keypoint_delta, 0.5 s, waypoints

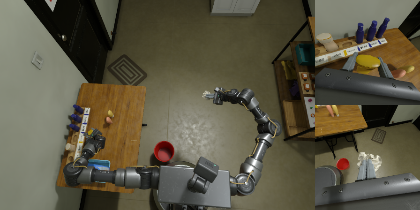R 286 1327 589, -62 71 34, 25 -24 94, 2. L -592 1472 373, -62 61 49, 62 0 78, 56. Base. Camera 2344, -5 93 37, 100 5 0

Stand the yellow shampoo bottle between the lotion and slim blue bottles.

R500500500501499505499501496 L407504536419501405503500385 B500500500
